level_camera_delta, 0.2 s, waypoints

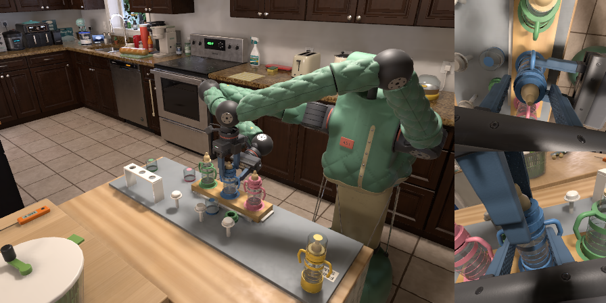R 5 619 1009, -61 30 -74, -77 0 64, 47. L -1 574 1003, 0 100 0, 73 0 68, 60. Base. Camera 721, -1 45 89, 100 1 0

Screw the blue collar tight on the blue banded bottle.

R500500500500500500490 L500500500500500500482 B500500500
